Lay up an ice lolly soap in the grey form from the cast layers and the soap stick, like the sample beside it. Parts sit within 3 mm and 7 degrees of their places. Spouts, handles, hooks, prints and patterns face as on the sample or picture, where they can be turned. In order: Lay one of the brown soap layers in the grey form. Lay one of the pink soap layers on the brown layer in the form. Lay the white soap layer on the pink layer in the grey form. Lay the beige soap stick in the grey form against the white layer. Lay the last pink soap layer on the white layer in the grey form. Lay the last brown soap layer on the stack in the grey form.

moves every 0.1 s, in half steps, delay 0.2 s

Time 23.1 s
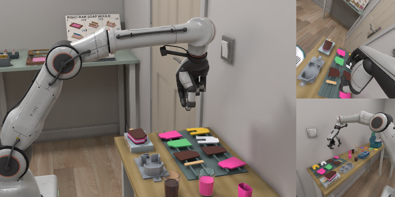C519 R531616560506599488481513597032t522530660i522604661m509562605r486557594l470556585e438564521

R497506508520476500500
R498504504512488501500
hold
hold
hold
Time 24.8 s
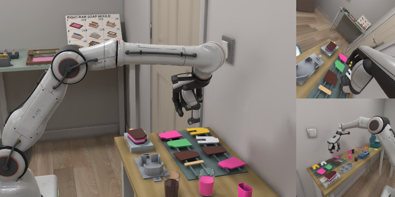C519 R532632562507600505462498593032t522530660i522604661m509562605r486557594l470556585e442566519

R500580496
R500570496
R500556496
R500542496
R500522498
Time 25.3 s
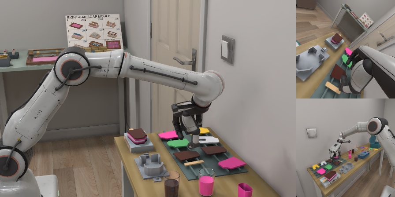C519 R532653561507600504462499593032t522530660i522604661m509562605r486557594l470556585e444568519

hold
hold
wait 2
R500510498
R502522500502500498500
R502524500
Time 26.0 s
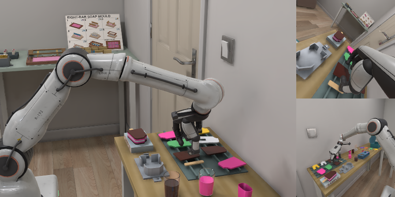C519 R532656561508600505462499593032t522530660i522604661m509562605r486557594l470556585e445568519

R498518500
R498512498
R498510498t501502495i501497495
R498506498t501504495i501495496
Rt501504496i501495497
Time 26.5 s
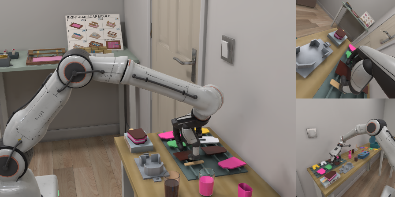C519 R533661561509599505462498593032t522530660i522604661m509562605r486557594l470556585e445569519

Rt500500502i500499500
Rt499501502i500496499m500500498r500500498l500500498
Rt500504502i501494499m500499495r500500496l501500496
Rt500503500i501496499r500500496
R500502500m500500495r500500496l501501496
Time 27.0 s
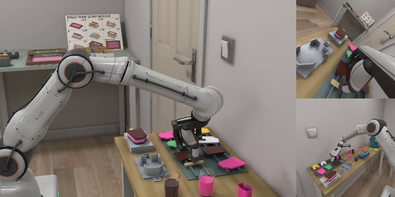C519 R533662561509599505462498593029t523531657i523601657m509562604r486557593l470556584e445569519

Rt500503500m500500496r500500496l500501496
Rm500500496r500501496
R498500498m500501497l500501498
hold
R498498498r500502499
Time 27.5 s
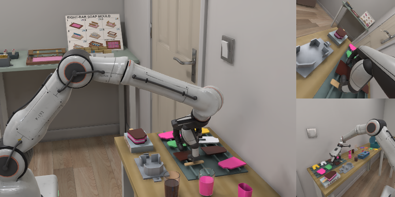C519 R533662561509599505463499593029t523531658i523601658m509561597r486557586l470557578e446569519

R498496498
R498488500500504500500
R498480500500508500500t500505498i500496498m500500499r500501499l501500499
R496472498502518500500i500496498m500501498r499501497l500501498
R494468497502530500500t500506497i500495498m500501497l500501497
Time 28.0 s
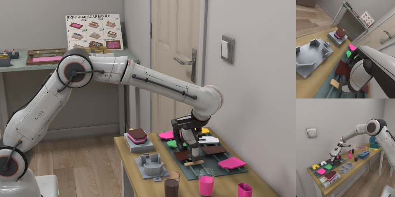C519 R533660561509600505464499593029t523531658i524601657m509562595r486559585l469558577e444568519

R489468493500536500500i501494498m501501496r499501497
R483470492500536500500t500507498r500501497l500501498
R479476488500536500500m500500497
R474482487500536500500
R472488485502536500500
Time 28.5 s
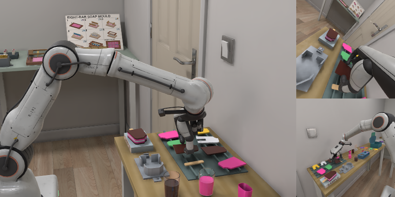C519 R531654560509600503489498599030t523531657i523601657m509564591r485560581l469559574e434562518

R472494483502536498500
R470498483500536498500
R470496485500534500500
R470496485500534500500
R472498483498536500500
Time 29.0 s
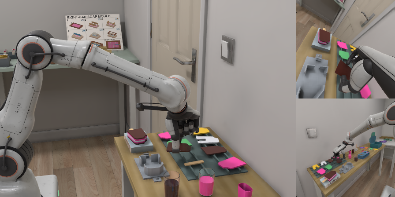C519 R524651556510600500524497597030t522531657i523601657m509563589r486560580l469559573e417554516

R470500483498536500500
R470500485500534498500
R470500485500534498500
R472500483500536500500
R472502483498536500500
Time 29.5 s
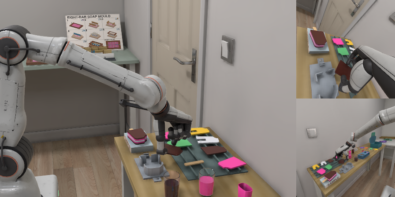C519 R516652551509600498558497582030t522531657i523601657m509563589r486560580l469559573e397550515

R472502485498534500500
R472504485498534500500
R472506485498536500500
R472506485500536500500
R474506485500534500500
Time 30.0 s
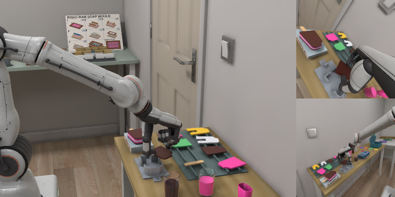C519 R508653547507600495582497558030t522531657i523601657m509563589r486560580l469559573e383551513

R476508485498532502500
R478508486498530502500
R483506490498524500500
R487506491498518500500
hold
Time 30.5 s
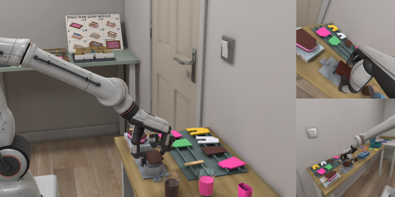C519 R502655543505600494595497530030t522531657i523601657m509563589r486560580l469559573e375552511

hold
hold
hold
hold
R502500500
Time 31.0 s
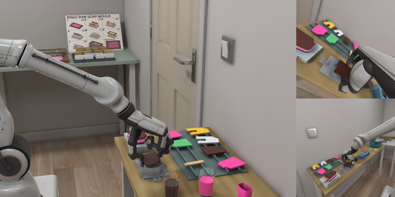C519 R501655542504600493597498525030t522531657i523601657m509563589r486560580l469559573e374552510

hold
hold
hold
R500504500506500501500
R502508500510500503500
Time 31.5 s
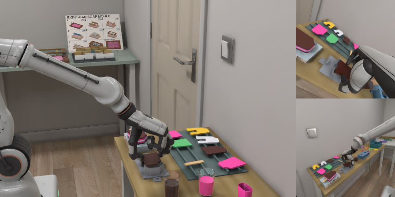C519 R501655542504600492597498525030t522531657i523601657m509563589r486560580l469559573e375552511

R502514498
R500516498t501507498i501495499m500501500r500501499l501500499
R498518498502500500500
R498520498
R500518498
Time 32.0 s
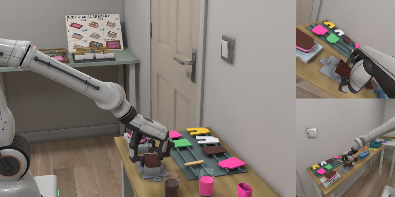C519 R501659543503600497597498525030t523532657i523602657m509564589r486561580l469559572e377551511

R500514500
R500510500
R498508500
hold
hold
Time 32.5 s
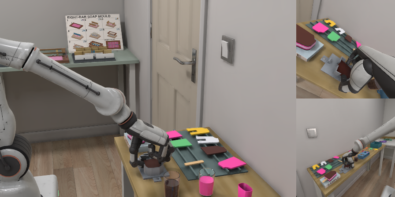C519 R501663543503600498597498525030t523532657i523602658m509564589r486561580l469559572e379551512

R500500500
hold
Rt500505498i500495498
R500500500t500502500i500498500
Rt500499501i500501501
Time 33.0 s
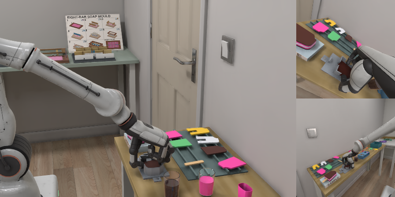C519 R501663543503600498597498525030t523532657i523602658m509564589r486561580l469559572e379551512

R500498500t500499503i500502503
R500494498t499499503
R500490498t499498502i499501502m500498506r500500504l500499502
R500488498t500499500m500499508r500499506l501497508
R500484500t500499500m500500508r500495507l500498505
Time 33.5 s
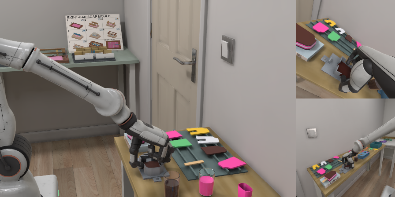C519 R501662543503600498597498525032t522531660i523604661m509564591r486561580l469559573e379551512

R500476500500502500500m500500509r500497508l501498508
R500468500500504500500t500499500m500499507r500500505l501499506
R500462502502508500500m500499506r500501505
R504464516504518498500r500500503
R507468529508526497500
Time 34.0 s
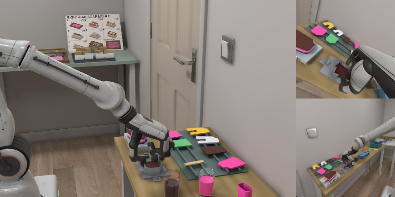C519 R501657543503600498597497523032t522529660i522604661m509562603r486558591l470556583e376551511

R513480539508530497500r500499501l500500501
R515492543508530497500
R516500547507530495500
R516500552507532495500
R518498554509532495500
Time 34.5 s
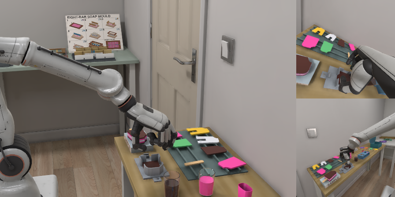C519 R505651554507600504600494495033t522529660i522604661m509562605r486557594l469556585e379551509

R519500558509534495500
R517500556509534495500
R517500556509534495500
R517500556511534495500
R519500556509534495500
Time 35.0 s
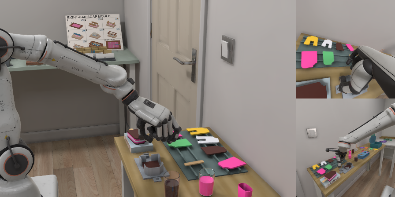C519 R509651568513599509594491466033t522529660i522604661m509562605r486557594l469556585e389550513

R519500556509534495500
R517502556509534495500
R514504555510534497500
R516506554510534497500
R516508554509534495500
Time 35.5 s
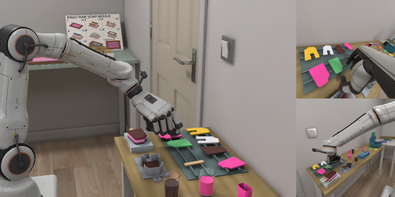C519 R515652585521597512575492434033t522529660i522604661m509562605r486557594l469556585e405552528

R516510554509534495500
R516512554509532495500
R514512549510528497500
R511510541510524497500
R510508531508520497500
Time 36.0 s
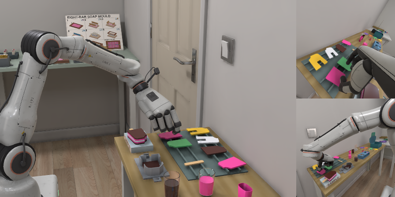C519 R519655600529595512550496414033t522529660i522604661m509562605r486557594l469556585e417560545

R507506521506514497500
R503502510
hold
R498496496500500500500
hold
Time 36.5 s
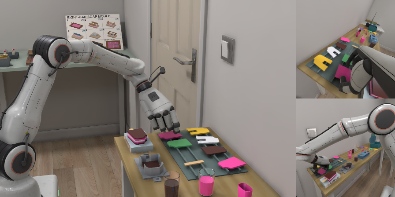C519 R521656606532594512540498409033t522529660i522604661m509562605r486557594l469556585e421564551

hold
R500498498
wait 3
R498506498
R498516500
R498522500
R498518498
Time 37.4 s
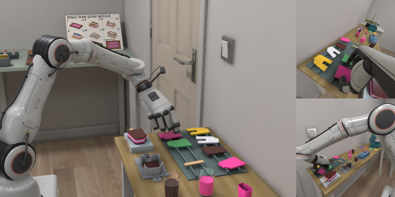C519 R521657606532594512540498408033t522529660i522604661m509562605r486557594l469556585e421564551

R498514498
R498508498t501503495i501497495
R498504498t501505495i501495496
R500502496
Rt499499502i500499500
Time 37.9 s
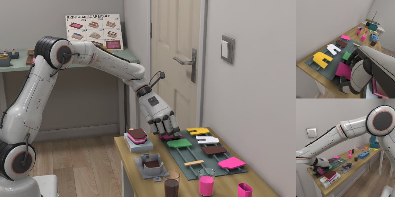C519 R521662606532594512540498408030t523531657i523602658m509562605r486557594l469556585e422565552

R500498498t499501502i500496499m500500499r500500499l501500498
Rt500504501i501494498m500499495r500500496l501501496
R498498498t500506500
Rt500506498i501494497m500500495r500500496l501501496
Rt500507498m500500495r500500496l501501497
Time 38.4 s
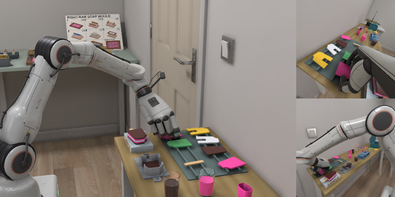C519 R521662606532594512540498408029t523531658i523601658m509562602r486557591l470556582e422565552

Rr500500496l501501497
Rm500500496r500501496l500501497
R500494498500498500500m500500496r500501496l500500497
R500482498500494500500m500500496r499501496l500501497
R497466494500490500500m500501496r499501496l500501497
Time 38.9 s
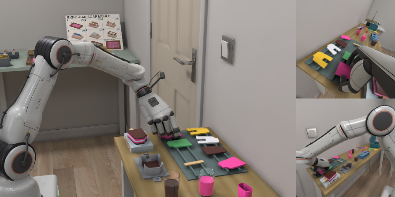C519 R521662606532594512540498409029t523531658i523601657m509562595r486558585l470558577e422565552

R494454481500480500500
R490448465500468500500m500502498r500502498l500501498
R486460447500462500500
R480478436500462500500
R478492432500462500500i501494499m500501499r499502499
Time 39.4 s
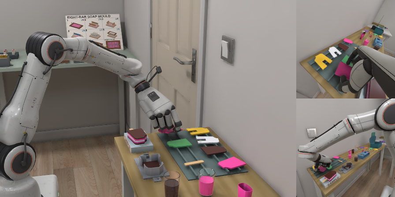C519 R520652601529594518558498418030t523531658i523601657m509563590r486559580l469559573e413556539

R478496432500462500500
R478498430500462500500
R478498430500462500500
R480496432500464500500
R480498432500464500500
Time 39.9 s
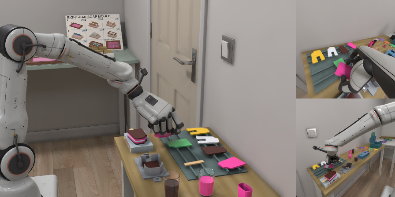C519 R514651584520594527583498445031t523531658i523601657m509565589r485561579l469560572e396550519

R481498440500468500500
R484500446498470500500
R486500453498474500500
R489500459500478500500
R490500467500482500500
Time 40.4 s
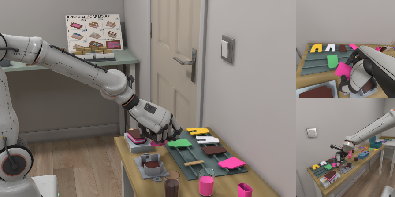C519 R509651568511594531596498474031t523531658i523601657m509565589r485561579l469560572e383551511

R490502469498484500500
R490504467498482502500
R490504467500482502500
R492502469500482500500
R490504469500482500500
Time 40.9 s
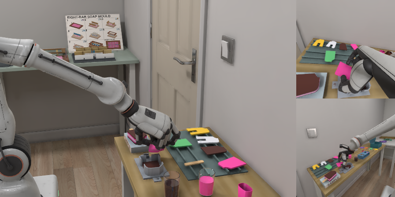C519 R506652559505595532600498491031t523531658i523601657m509565589r485561579l469560572e378551511

R490504469500482500500
R488508465500478500500
R487510459500474500500
R489510459500476500500
R492506465500478500500
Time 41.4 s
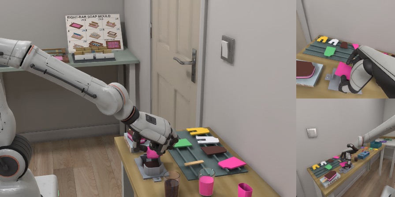C519 R503653551500595533600498507031t523531658i523601657m509565589r485561579l469560572e378551513

R493504475498484500500t501507497i500495498
R497504488498492500500
hold
hold
hold
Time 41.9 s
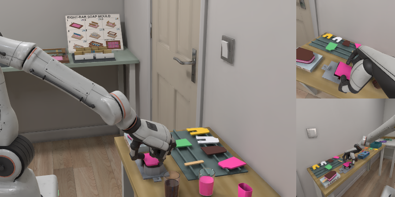C519 R501655543495595532597498523030t523532657i523602657m509565589r485561579l469560572e381551515

hold
hold
R498500500
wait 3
R500504498500496502500
R502510498500492502500
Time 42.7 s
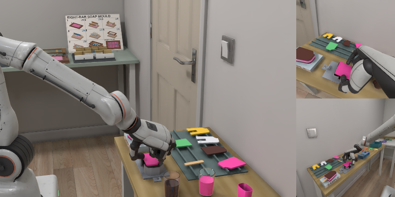C519 R501655544494595532597498523030t523532657i523602657m509565589r485561579l469560572e381551515

R502516498
R500520500
R498522500
R498520500
R498514498
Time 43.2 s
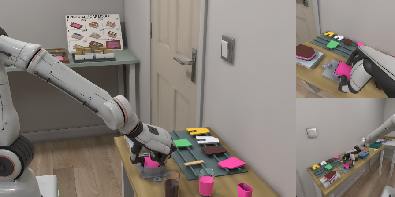C519 R501660543492595531596499527030t523532657i523602657m509565589r485561579l469560572e385550515

R500510498
R500506500
hold
hold
Rt500505499i501495499
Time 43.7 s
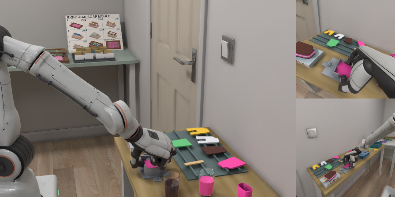C519 R501662543492595531596499526030t523532657i523602657m509565589r485561579l469560572e387550515

R500502498t500501500i500498500
R500498498t500499501i500500501
R498494500t498499503i499502503
R498490500t497499503i499502503
R500488500t499499502m500498506r500498505l501497503
R500482500t501499501i500500501m500497510l500498504
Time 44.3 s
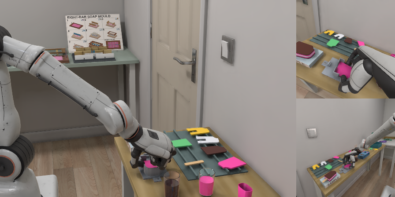C519 R501662543492595531596499526032t522531659i522604660m509565589r485561579l469560572e386550515

R500476500500498500500t501499500m500497511r500497509l501497508
R500466500500494498500m500500509r500499506l500499505
R506458503498490496500m500501506r500500505
R523462522495480495500m500501504r500500503l501500502
R541474540493468493500m500500502r500500503l501500502
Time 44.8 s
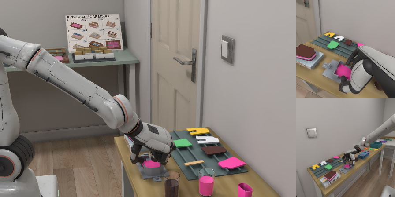C519 R501655543493595531596498529032t522530660i522604661m509562602r486558589l469556580e383551515

R552488548493464491500r500500503l501500502
R554496550495464491500r500499502l501500502
R556498550495464491500r500499502l501500502
R556498550495466489500
R554498552497466488500l500499501
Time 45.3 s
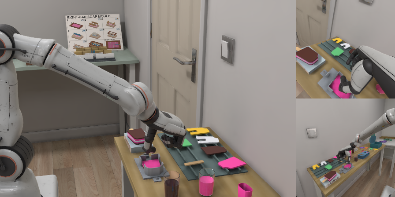C519 R513651554492597522582495557032t522529660i522604661m509562605r486557593l470556583e401551515

R554500552497464488500
R554500550495464489500
R554498550495466489500
R552500550495466489500
R554502550497464488500
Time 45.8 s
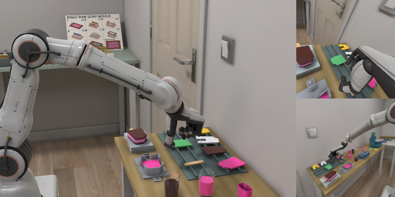C519 R528651568495599513558493581032t522529660i522604661m509562605r486557594l469555584e422556518

R554504550497466488500
R552506550495466489500
R550508548495466489500
R550510549495466489500
R548512545495468489500
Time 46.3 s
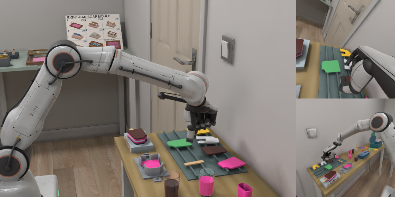C519 R543652582501600506527494596032t522529660i522604661m509562605r486557594l469555584e442567525

R543514539497470490500
R534512530497476492500
R525508523499484494500
R512502513500492496500
hold
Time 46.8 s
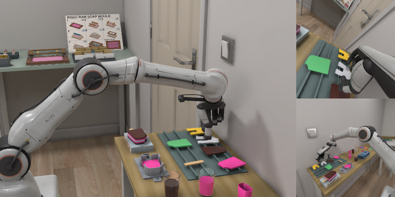C519 R554656592507600502502498600032t522529660i522604661m509562605r486557594l469555584e455579531

R500498498
hold
R500500498
R498508498502500500500
R498516498
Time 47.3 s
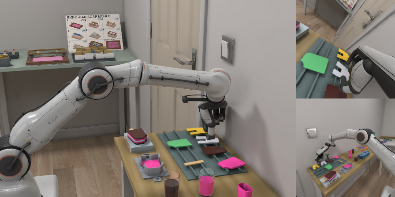C519 R556656593509600502498499600032t522529660i522604661m509562605r486557594l469555584e457582532

R500520498502502500500
R500518500
R498514498
R498508498t501502495i501497495
R498504498t501505495i501495495
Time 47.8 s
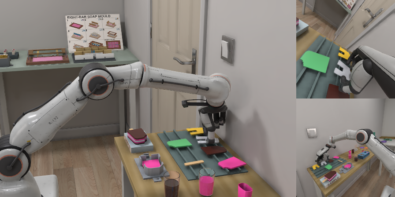C519 R557661593509600503499497600032t522529660i522604661m509562605r486557594l469555584e457583532

Rt501504496i501495496
R498500500t500499502i500501500
Rt499500502i500497499m500500499r500500499l501500499
Rt500503501i501496499m500500496r500500496l501501497
Rm500500495l501501496
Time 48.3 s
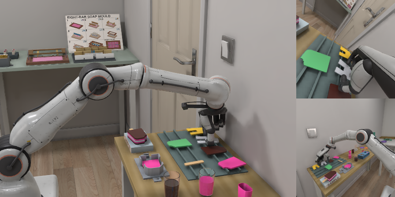C519 R556662594509600503499497600029t523532656i523602657m509562605r486557594l469555584e457583532

Ri501496498m500500495r500500496l501501496
Rt500504499m500500496r500500496l500501497
Rm500500496r500501496l500501497
R498498498
hold
